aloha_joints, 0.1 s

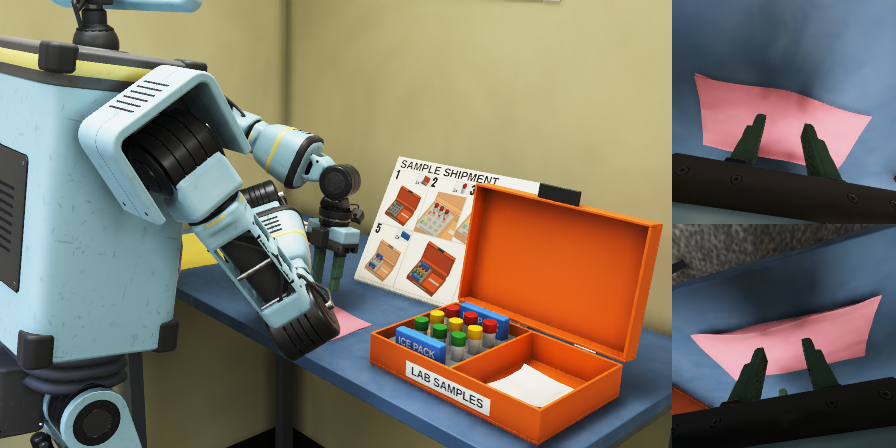R joints 39 15 -57 117 18 -110 63, 367 -52 58, 33 -1 -94, 0 100 -1, 42. L joints 95 -6 -113 58 107 -73 -119, 464 -47 60, -16 1 -99, 1 -100 -1, 42. Torso joints 511. Base. Camera -535 -1215 636, 63 72 -28, 76 -65 2
[1.652, -0.097, -1.980, 1.006, 1.866, -1.274, -2.085, 0.38, 0.681, 0.262, -1.003, 2.046, 0.309, -1.913, 1.103, 0.38, 0.511, 0.000, 0.000, 0.000]

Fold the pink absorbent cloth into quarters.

[1.648, -0.098, -1.981, 1.005, 1.863, -1.271, -2.085, 0.38, 0.680, 0.263, -1.008, 2.040, 0.302, -1.905, 1.103, 0.38, 0.511, 0.000, 0.000, 0.000]
